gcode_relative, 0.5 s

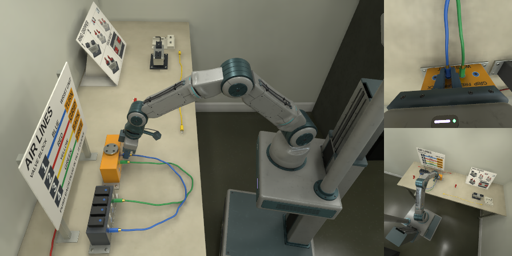R 697 141 58, 30 6 -95, -18 98 0, 14. Base. Camera 361 852 976, 8 -70 -71, -99 -15 4

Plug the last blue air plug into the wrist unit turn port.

G91 G1 X8.2 Y1.7 Z0.3 A0.0 B0.0 C0.0 S0.0
M100 (base) -0.4 0.0 0.0
